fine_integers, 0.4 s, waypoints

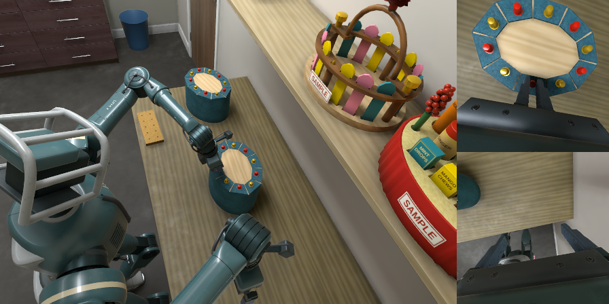R 385 -288 413, 0 0 -100, 0 -100 0, 110. L 499 143 183, 33 0 -94, 0 -100 0, 13. Base. Camera 263 -437 1080, 26 56 -79, 94 -33 7
38533,-28773,41292,-31416,3,3,11000,49934,14281,18305,30931,-11,5301,1341,0,0,0

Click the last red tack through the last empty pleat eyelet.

38486,-28778,41296,-31413,2,-4,11000,49881,14240,18092,30933,-14,5296,2641,-1,0,0
